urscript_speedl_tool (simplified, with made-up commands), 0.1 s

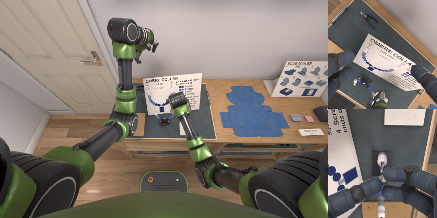R 61 773 434, 0 100 0, 10 0 -100, 0, tips 0 -9 129, 12 10 131, -12 6 129. L -89 441 565, -7 91 41, 82 -18 55, 72, tips 0 45 145, 12 -43 147, -12 -44 146. Base. Camera 1769, 0 87 50, 100 0 0

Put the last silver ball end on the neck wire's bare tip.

right: speedl(in_tool([-0.001, 0.001, 0.012, 0.00, 0.00, 0.00]), a=5)
right: rq_move(255)
right: set_thumb([0.000, 0.000, 0.000])
right: set_index([0.000, 0.000, 0.000])
right: set_middle([0.000, 0.000, 0.000])
left: speedl(in_tool([0.000, 0.000, 0.000, 0.00, 0.00, 0.00]), a=5)
left: rq_move(110)
left: set_thumb([0.000, 0.000, 0.000])
left: set_index([0.000, 0.000, 0.000])
left: set_middle([0.000, 0.000, 0.000])
set_base([0.000, 0.000, 0.00])
